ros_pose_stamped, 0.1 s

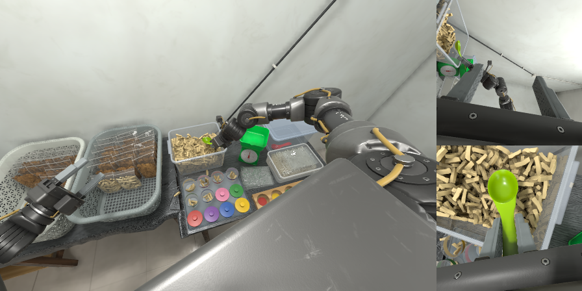R 573 -283 184, 47 19 -86, 22 -97 -9, 19. L 512 167 411, 50 -86 0, 0 0 100, 75. Base. Head -30 52. Camera 116 -37 838, 53 -31 -79, -50 -87 0
right_pose: {position: {x: 0.5731, y: -0.2825, z: 0.1838}, orientation: {x: -0.960, y: -0.097, z: -0.252, w: 0.073}}
right_gripper: {position: 0.0188}
left_pose: {position: {x: 0.5122, y: 0.1666, z: 0.4110}, orientation: {x: 0.682, y: 0.185, z: 0.184, w: 0.683}}
left_gripper: {position: 0.0746}
base: {forward: 0.0000, left: 0.0000, turn_left: 0.000}
head: {pan: -0.525, tilt: 0.906}

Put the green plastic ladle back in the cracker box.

right_pose: {position: {x: 0.5724, y: -0.2831, z: 0.1816}, orientation: {x: -0.962, y: -0.097, z: -0.246, w: 0.072}}
right_gripper: {position: 0.0111}
left_pose: {position: {x: 0.5119, y: 0.1659, z: 0.4112}, orientation: {x: 0.682, y: 0.185, z: 0.184, w: 0.683}}
base: {forward: 0.0000, left: -0.0001, turn_left: 0.000}
